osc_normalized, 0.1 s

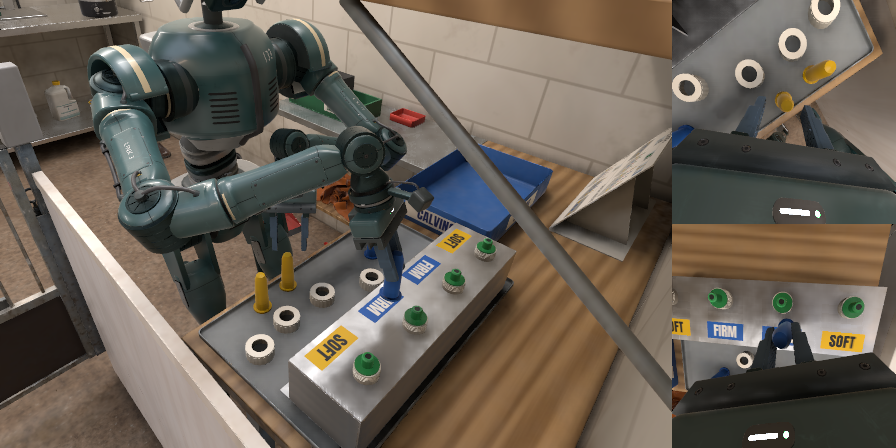R 580 -77 225, 36 11 -93, 28 -96 -1, 22. L 316 -65 120, 25 -25 -94, -74 -67 -2, 50. Base. Camera 844 -551 690, -52 62 -58, 75 67 5

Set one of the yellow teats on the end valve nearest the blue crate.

[0.037, 0.013, -0.001, 0.000, 0.000, 0.000, 0.62, 0.000, -0.007, -0.032, 0.000, 0.014, 0.000, 0.24, 0.000, 0.000, 0.000]
